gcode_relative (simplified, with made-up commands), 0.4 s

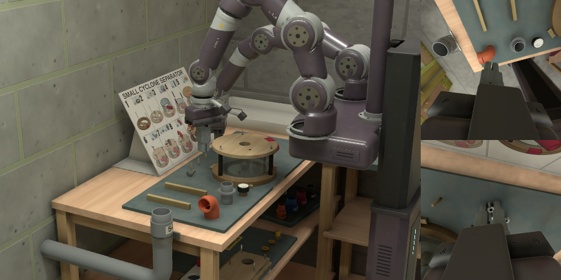R 555 -232 26, 0 0 -100, 37 -93 0, 13. L 364 232 216, 0 0 -100, -48 -88 0, 2. Base. Camera -494 1801 876, 44 -83 -34, -88 -47 0

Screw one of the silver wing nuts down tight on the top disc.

T1 G91 G1 X-3.2 Y1.3 Z36.5 A0.0 B0.1 C2.0 S0.0
T2 G91 G1 X0.0 Y0.0 Z0.0 A0.0 B0.0 C0.0 S6.2
